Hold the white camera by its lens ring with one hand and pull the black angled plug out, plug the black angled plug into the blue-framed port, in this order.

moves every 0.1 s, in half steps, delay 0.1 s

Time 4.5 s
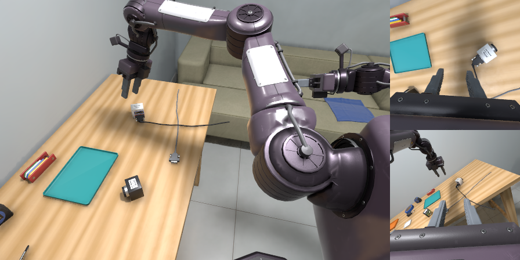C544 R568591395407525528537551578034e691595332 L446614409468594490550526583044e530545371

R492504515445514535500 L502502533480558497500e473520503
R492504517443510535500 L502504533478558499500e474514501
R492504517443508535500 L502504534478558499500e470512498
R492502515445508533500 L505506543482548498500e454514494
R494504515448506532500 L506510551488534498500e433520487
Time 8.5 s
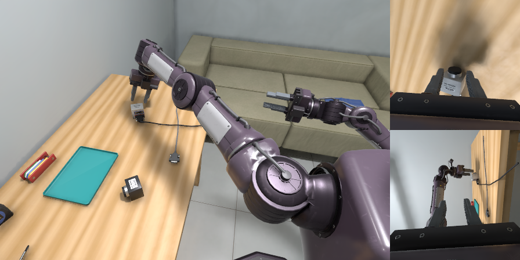C544 R564612404405500530500600500034e677635327 L443645439465593491590536525044e501581365

R502498496 L493528491
L495520489
L497514490
L500512488
L502506488
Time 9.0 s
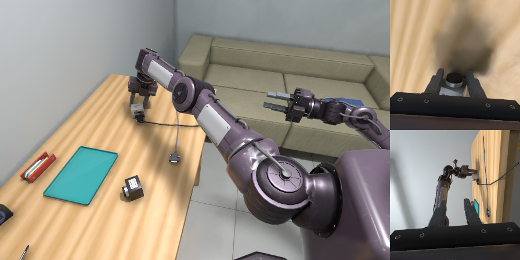C544 R564612403405500530500600500034e677635327 L441652438465593491590536525044e501584365

hold
hold
L505496495502500500460
L505496495502500500460
L503496494500500500460
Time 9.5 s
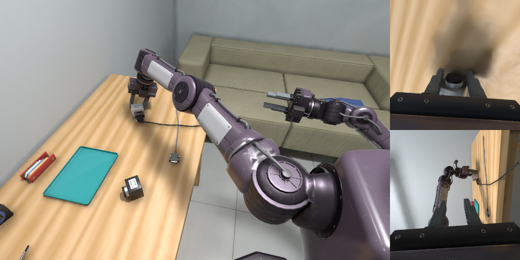C544 R564612403405500530500600500034e677635327 L441652437465593492590536525044e501584366

L503498494
hold
L505498495500500500467
hold
hold
